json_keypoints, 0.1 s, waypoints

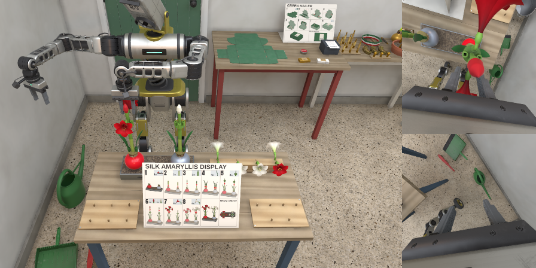R 191 -584 270, 0 0 -100, -45 -89 0, 64. L 401 -105 364, 7 0 -100, -1 -100 0, 37. Base. Camera 1503 155 1254, -73 5 -68, 4 100 3
{"right": {"points": [190.8, -584.3, 389.6, 209.9, -546.8, 269.6, 172.0, -621.7, 269.5]}, "left": {"points": [392.9, -105.0, 483.9, 400.9, -134.0, 364.2, 401.3, -76.6, 364.1]}, "base": [0.0, 0.0, 0.000]}

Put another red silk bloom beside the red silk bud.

{"right": {"points": [191.6, -584.9, 389.5, 210.6, -547.4, 269.5, 172.8, -622.4, 269.5]}, "left": {"points": [393.9, -104.4, 491.9, 400.9, -134.0, 372.4, 401.3, -76.6, 372.0]}, "base": [0.2, 0.0, 0.000]}
